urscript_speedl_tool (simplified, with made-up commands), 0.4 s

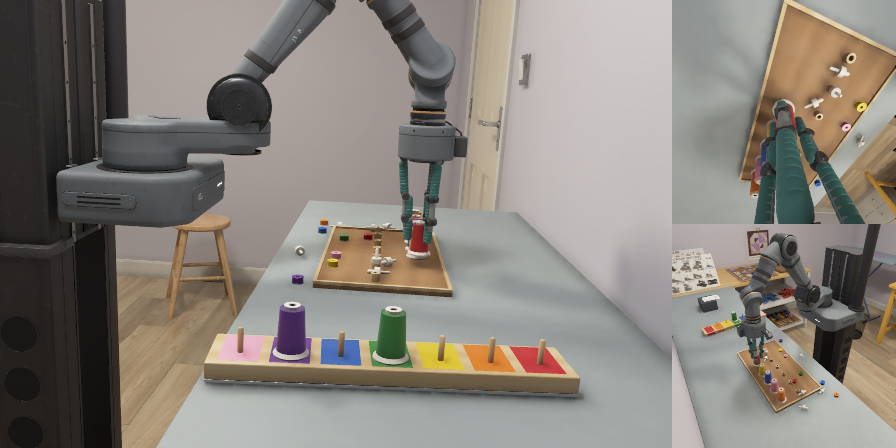R 169 265 1138, 1 100 0, -55 1 -83, 31. Base. Camera 335, 1 22 98, 100 -5 0

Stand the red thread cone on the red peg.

speedl(in_tool([0.000, 0.000, -0.144, 0.00, 0.00, 0.00]), a=5)
rq_move(203)
set_base([0.000, 0.000, 0.000])
